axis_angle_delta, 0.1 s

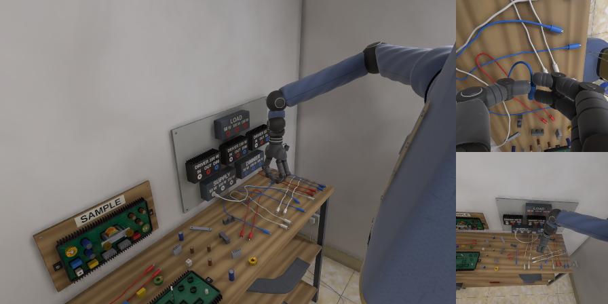R 653 -406 124, -5 11 -99, -96 27 8, 3, tips 0 -14 159, 15 9 160, -15 14 161. Base. Camera 113 538 750, 60 -70 -40, -77 -63 -6

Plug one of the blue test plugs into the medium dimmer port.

position: 2.1 -2.9 0.1; rotation: -0.01 -0.09 -1.00 18.8; gripper: 0.0; thumb: 0.0 1.1 -0.7; index: 0.0 -0.9 -0.5; middle: 0.0 -1.0 -0.6
base: 0.0 0.0 0.0
